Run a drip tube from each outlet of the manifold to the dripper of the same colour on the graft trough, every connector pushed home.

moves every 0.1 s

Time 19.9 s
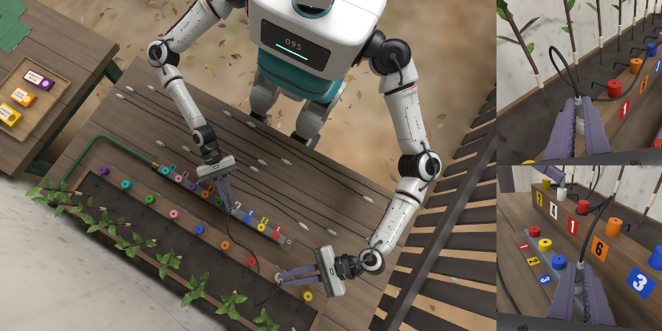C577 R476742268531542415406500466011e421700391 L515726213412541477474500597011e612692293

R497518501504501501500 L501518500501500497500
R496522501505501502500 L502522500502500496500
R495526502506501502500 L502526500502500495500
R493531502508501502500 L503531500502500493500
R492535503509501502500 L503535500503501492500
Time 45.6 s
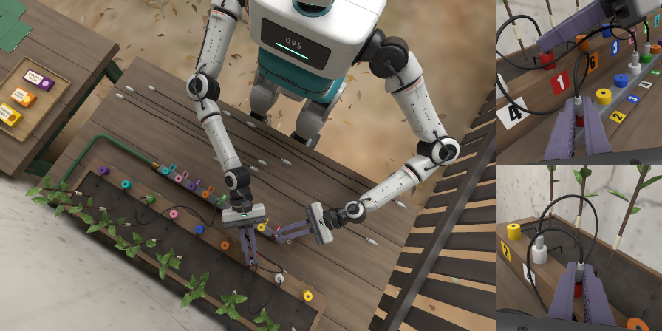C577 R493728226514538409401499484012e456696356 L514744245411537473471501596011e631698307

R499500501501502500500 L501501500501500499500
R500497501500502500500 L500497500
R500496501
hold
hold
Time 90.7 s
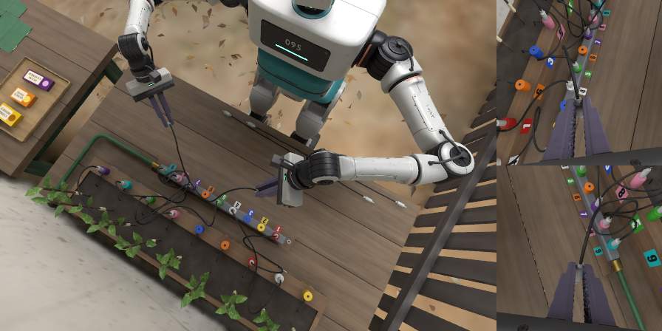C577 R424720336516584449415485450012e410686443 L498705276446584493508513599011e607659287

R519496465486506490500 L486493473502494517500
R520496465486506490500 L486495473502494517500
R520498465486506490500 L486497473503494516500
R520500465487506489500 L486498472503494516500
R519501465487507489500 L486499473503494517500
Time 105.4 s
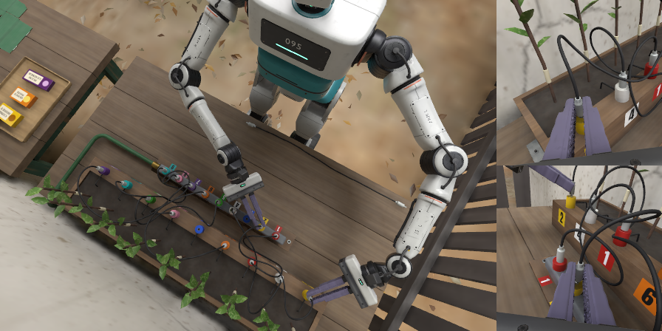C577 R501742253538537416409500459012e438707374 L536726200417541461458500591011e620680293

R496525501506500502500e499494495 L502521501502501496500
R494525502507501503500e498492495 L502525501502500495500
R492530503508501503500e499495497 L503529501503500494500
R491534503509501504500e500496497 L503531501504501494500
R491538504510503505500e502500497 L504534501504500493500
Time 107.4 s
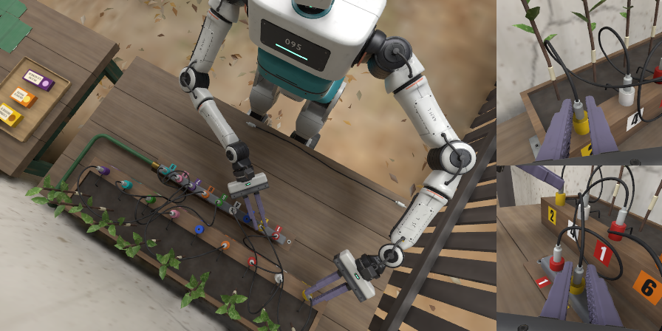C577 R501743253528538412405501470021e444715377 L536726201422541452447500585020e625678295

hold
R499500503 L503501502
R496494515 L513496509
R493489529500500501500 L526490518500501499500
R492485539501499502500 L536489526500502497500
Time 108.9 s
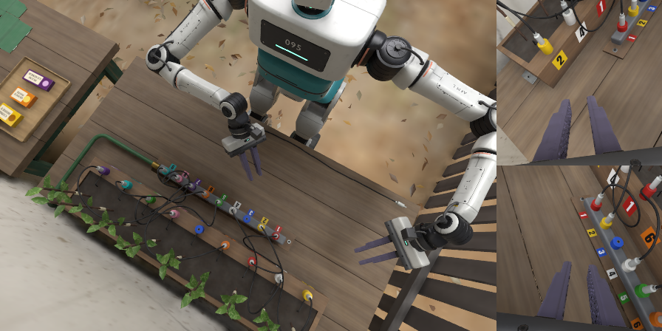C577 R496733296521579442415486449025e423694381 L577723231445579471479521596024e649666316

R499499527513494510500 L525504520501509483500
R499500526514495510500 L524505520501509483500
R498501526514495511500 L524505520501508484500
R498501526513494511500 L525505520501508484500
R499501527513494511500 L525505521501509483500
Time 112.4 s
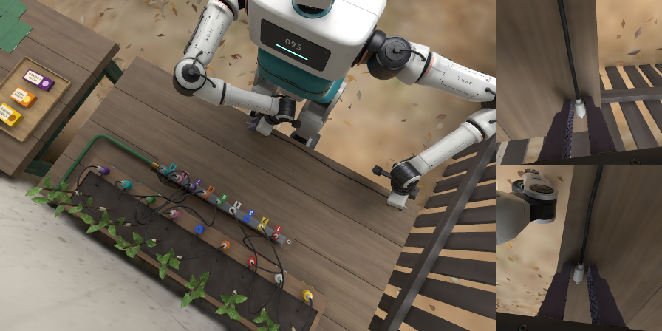C577 R494759353462591519456500410025e451671352 L630759274537590478550500587012e658664330

hold
hold
hold
R500498500 L499498500
R502491498 L496491501
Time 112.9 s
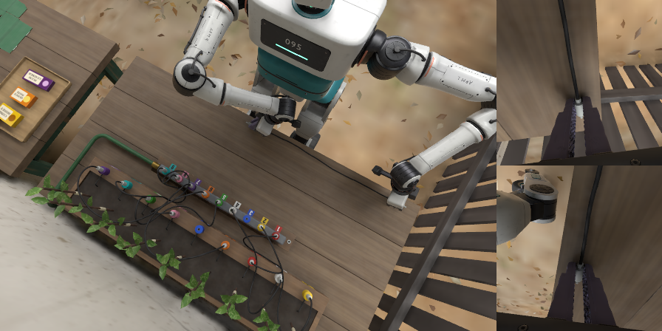C577 R494758353462591519456500410012e451671352 L629758274537590478550500587011e658664330

R503481495 L492482502e503503504
R503469489498501498500 L484473503501499503500
R501460484496503497500 L476466502501498505500
R497456479493505494500 L469465500501496509500
R494458475489506492500 L464468499501494513500
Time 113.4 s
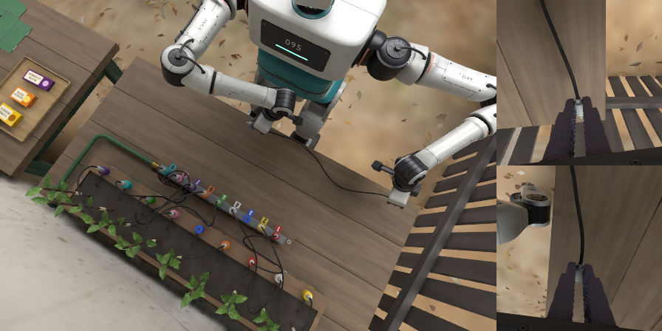C577 R495741346468594514452497412012e446660354 L619744275530593480547504588011e658665332

R491462474487507491500 L462472497502493516500
R489466474487508490500 L463476497502493517500
R488469473487508490500 L463479496501493518500
R487471472486508490500 L461481496501493518500
R486473471486508490500 L460483495502493517500
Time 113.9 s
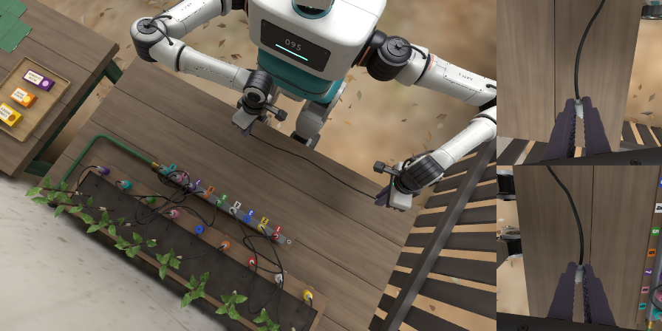C577 R488721330488599490437485424012e430651367 L596730273499599486530514594011e657666329

R485475471486508490500 L459484494502493517500
R485478470486508490500 L459486495501493517500
R485480470486507490500 L459487495501492518500
R484482470486507489500 L458489495501492518500
R484484470486508489500e483506524 L458491495501493517500
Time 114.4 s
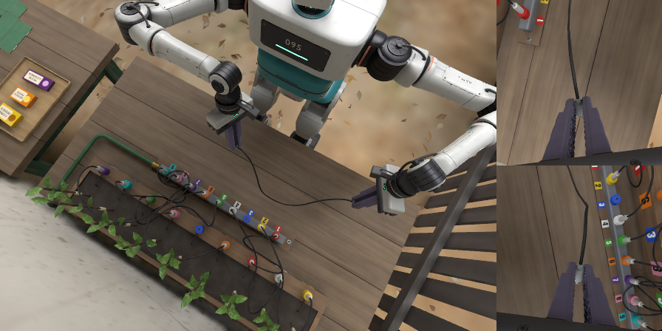C577 R479710314504594466423481439012e418653381 L574723271469594486511518598011e655665325

R484487470486508490500 L457492495501493517500
R484488469486508490500 L457493495501493518500
R483491469486508489500 L457494495501493518500
R483492469486508489500 L457495496501493518500
R483494469486508490500 L457496496501493517500
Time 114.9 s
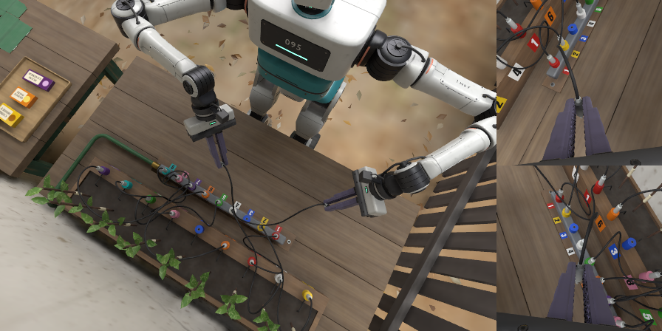C577 R470704297514580442412483456012e412659391 L550719268443580482492516598011e652665321

R484495469486508490500 L457498495501493517500
R484497470486508490500 L457499495501493518500
R483498470485508490500e496517510 L457499495501493518500e496503495
R483499469485508490500 L457501494501493517500e487503483
R484501469486507490500 L457502494501493516500e484504479
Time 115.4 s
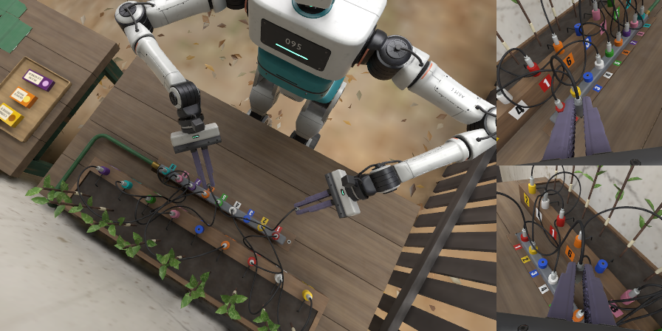C577 R461703280517559421404491473012e409668396 L526719265423559476475508597011e647667313

R484503469488507490500 L458504494501493515500e480508478
R485504470489506491500 L459505495500494514500e478516479
R485506469491505494500 L456507496500496511500e474526478
R484513466493504496500 L453512495501497508500
R485521464 L453520492501498505500
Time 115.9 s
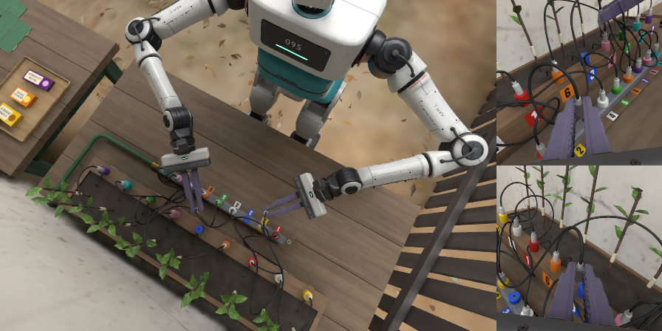C577 R452708262515543411401500483012e412679393 L502724263415543470467500594011e633678301

R489529466 L458529490
R495532473 L468533491
R499531480 L479531493e477532499
R501522488 L489522495e487525503
R501510495 L497511497e495511502
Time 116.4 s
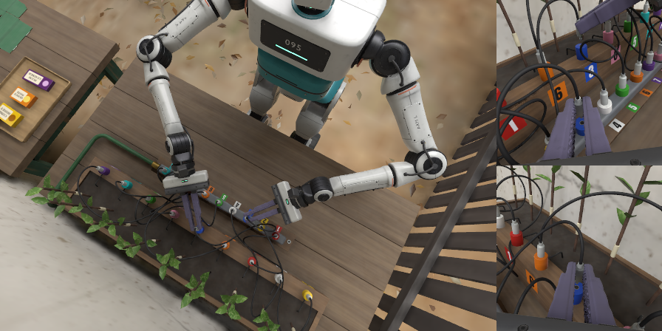C577 R450722251515543411401500483012e419686383 L489738260414542470467500594011e618695297

hold
hold
hold
hold
L500500500
R500502500499500499500 L500502500
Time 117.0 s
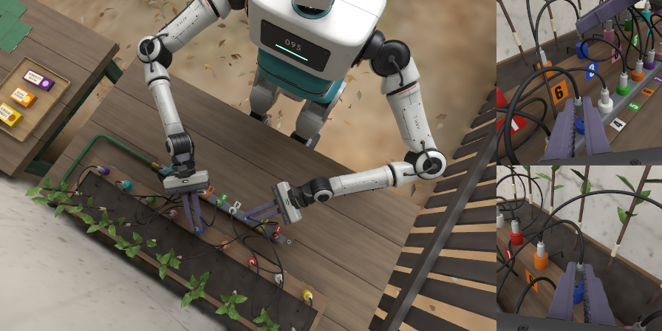C577 R450722251515542411401500483012e419686383 L489739260415542470466500594011e618695297

R499505500498500499500 L500505501
R498507500 L501508501
R498509500e500502500 L501509500e500510505
R499511501501500500500 L501511499501500499500
R498512501 L502513499501499498500
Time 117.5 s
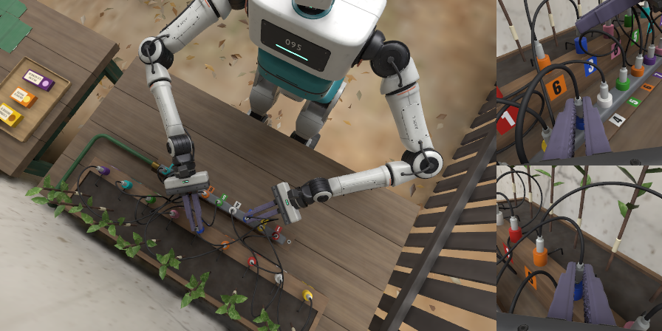C577 R450726251516540410401500483012e419688383 L489742260414542470467500594011e618698298

R498516501503500500500 L503515498501499497500
R497520501505501501500 L504519498501499496500
R496523502506501501500 L505523498502500495500
R495528502506501501500 L506527497503499494500
R494532503508501501500 L507530496504499492500
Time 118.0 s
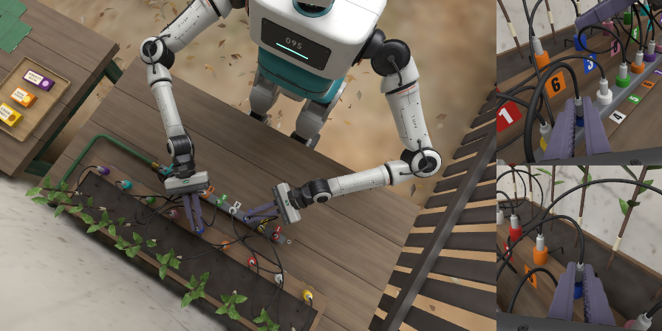C577 R450727251516540410402500483012e420689383 L489744260414541470467500594011e617699298

R493536503509501502500 L509532496504499491500
R494539504510504502500 L509535497504495491500
R494537504510511501500 L509536498504488491500
R495529504508513500500 L508530498504487492500
R496519503505509500500e505512501 L505519498503492495500
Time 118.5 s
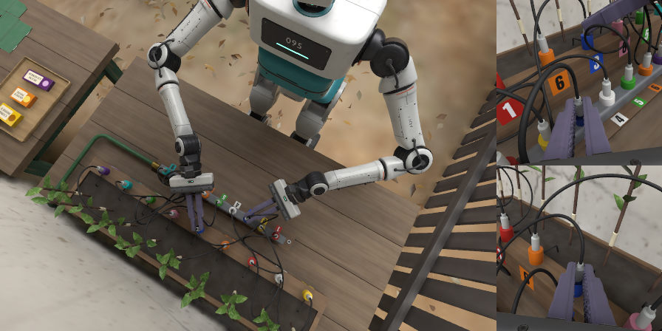C577 R450728251506540409400500493012e423696383 L489744260418541461457500590011e616707303

R498509502503504500500e500501501 L503510499502496497500e499511508
R499501501502502500500e499499501 L501501500501498498500e499512509
R500497500501501500500 L500497500500499499500e499508506
R500496501500500500500
hold
hold
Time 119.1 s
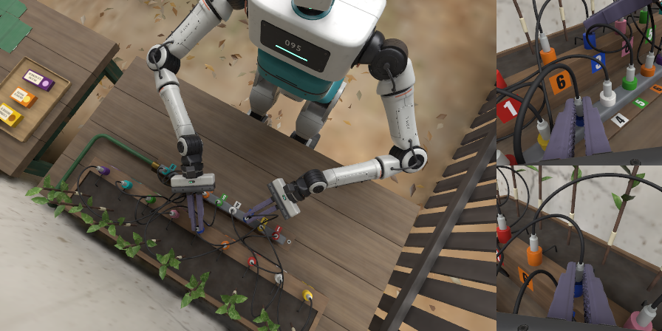C577 R450728251504541409400500495012e423697383 L489744260419542459455500589011e616711306

R500496501499500500510 L500497500500500501510
R500496501499500500509 L500497500500500501509
hold
hold
hold
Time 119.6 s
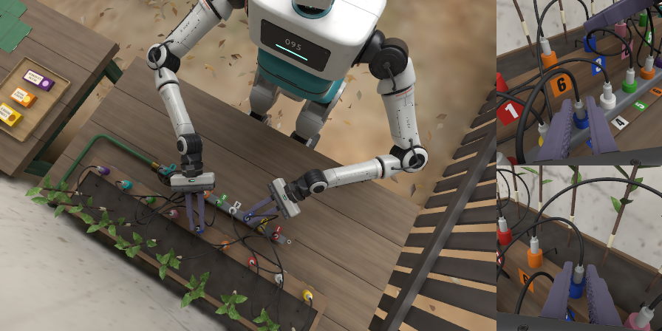C577 R450726251504540409400500495021e423696384 L489743260419542459455500589020e616711306

hold
R500498507 L506498504
R500493519 L517492510e516502512
R499489531 L528488515e526502519
R499487539 L534485519e533494519
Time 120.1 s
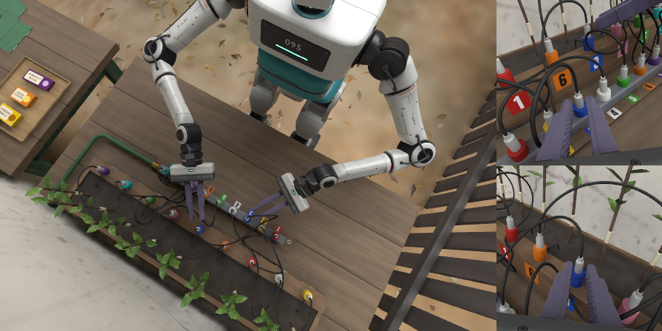C577 R449724259504540409400500496021e419696390 L496740264419542459455500589020e623711311

R500488542 L536483521e536488519
R501489543 L537482521e537485522
R501489544 L538483522e536483526
R501489544 L537483523e535481529
R501491540 L534484521e532476526
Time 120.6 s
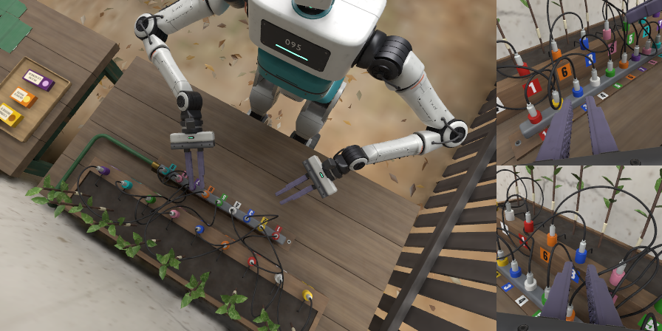C577 R450717285504540409400500496021e411694410 L518729277419542459455500589020e643703323

R500494533 L528487516e527472519
R501495527 L523490514e522471515
R501495526 L522491514e519477520
R501495527 L522490514e517486528
R500496523 L519492511e513493528
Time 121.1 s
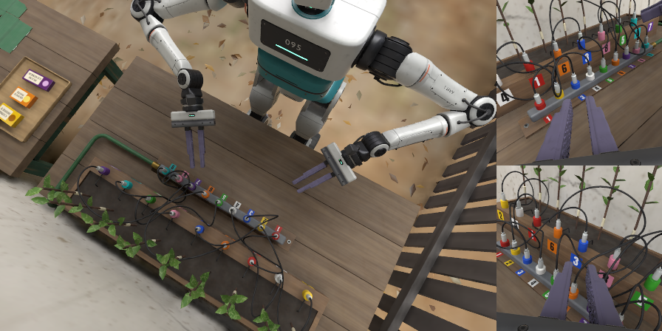C577 R450714300504540409400500495021e409690424 L531723285419542460455500590020e655690335

R500498512 L511496505
hold
hold
hold
hold
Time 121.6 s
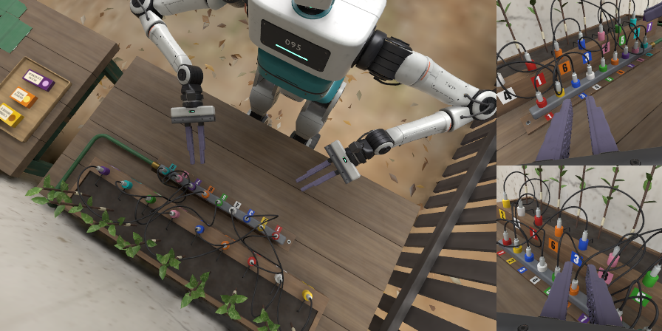C577 R450713302504540409400500495021e408688427 L532723285419542459455500589020e657689339

hold
hold
hold
hold
hold
